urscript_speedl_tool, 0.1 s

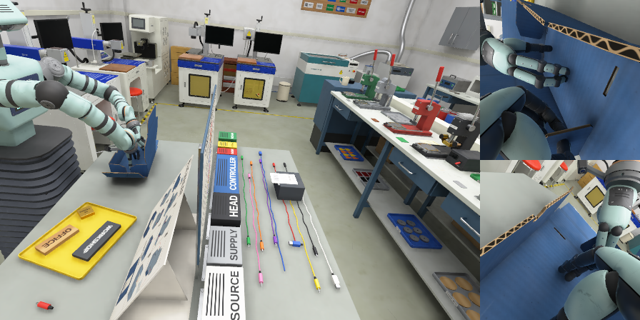R -442 673 1025, 1 100 2, -7 -2 100, 78, tips 13 -6 104, 18 85 105, 4 84 105. L -420 656 1150, 57 81 14, -24 0 97, 0, tips 12 -28 90, 17 -39 89, 6 -40 53. Base. Camera 1538, 5 51 86, 99 -11 0

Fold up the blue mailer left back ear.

speedl(in_tool([0.000, 0.000, 0.000, 0.00, 0.00, 0.00]), a=5) # right
rq_move(6) # right
set_thumb([0.000, 0.000, 0.000]) # right
set_index([0.000, 0.000, 0.000]) # right
set_middle([0.000, 0.000, 0.000]) # right
speedl(in_tool([0.018, -0.002, 0.014, 0.00, 0.00, 0.00]), a=5) # left
rq_move(254) # left
set_thumb([0.000, 0.000, 0.000]) # left
set_index([0.000, 0.000, 0.000]) # left
set_middle([0.000, 0.000, 0.000]) # left
set_base([0.000, 0.000, 0.00])
